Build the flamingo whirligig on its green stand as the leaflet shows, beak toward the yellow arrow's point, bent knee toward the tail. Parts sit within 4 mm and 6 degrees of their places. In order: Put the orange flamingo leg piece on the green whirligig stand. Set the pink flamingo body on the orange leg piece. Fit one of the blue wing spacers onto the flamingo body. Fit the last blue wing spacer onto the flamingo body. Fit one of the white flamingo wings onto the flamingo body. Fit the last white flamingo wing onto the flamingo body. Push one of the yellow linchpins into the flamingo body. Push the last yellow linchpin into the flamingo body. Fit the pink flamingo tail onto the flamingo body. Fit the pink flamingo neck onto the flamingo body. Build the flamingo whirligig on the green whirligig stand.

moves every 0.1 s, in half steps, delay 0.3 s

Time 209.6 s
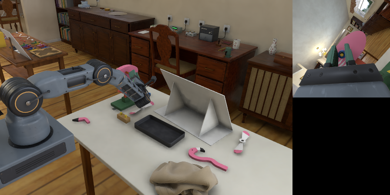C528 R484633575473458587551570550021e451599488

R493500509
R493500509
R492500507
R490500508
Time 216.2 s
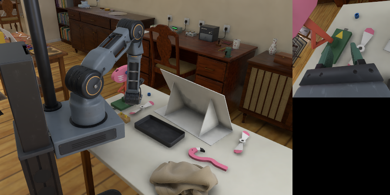C528 R489668567500543590596526487050e484562519

R496498499 B511500493
hold
hold
hold
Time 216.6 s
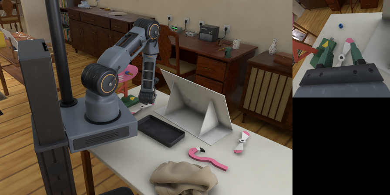C528 R507668569506543590595526481050e502562522

hold
R499504515497498497500 B500500500
R499510532492496496500
R498516554487492492500
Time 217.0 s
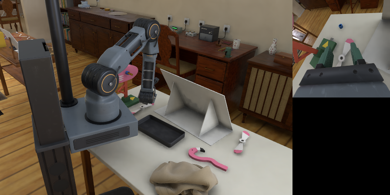C528 R507668569506543590595525481050e503562523

R499520568483490489500
R503520584481488488500
R505520590479486489500
R506518592478486487500
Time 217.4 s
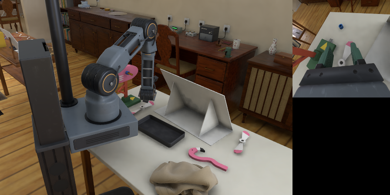C528 R507670577504549587597520484050e500562525

R507516589477488485500
R507512578479490484500
R510508562484492486500
R508504540490496491500
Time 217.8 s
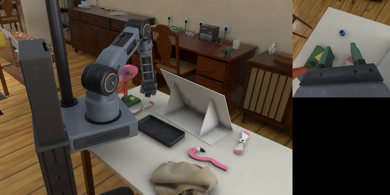C528 R508674596501561579599510491050e493564531

R505502519494498494500
R503500508
hold
hold
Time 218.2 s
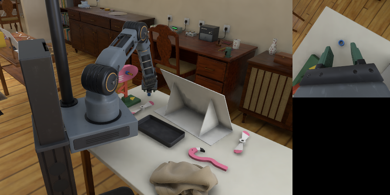C528 R509676608503569572600501495050e489567535

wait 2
R500506511
R498514524
R497528539
R499536543
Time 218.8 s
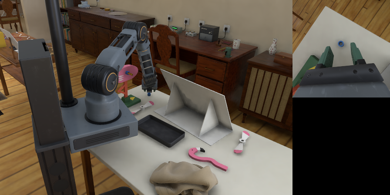C528 R509676609503570572600500495050e489567536

R500540534
R499540520
R499528509
R499516504
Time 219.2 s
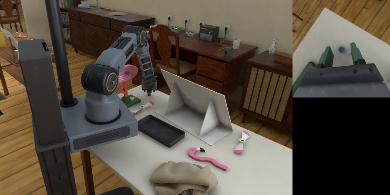C528 R509681616503570572600500496050e489575539

hold
hold
hold
hold
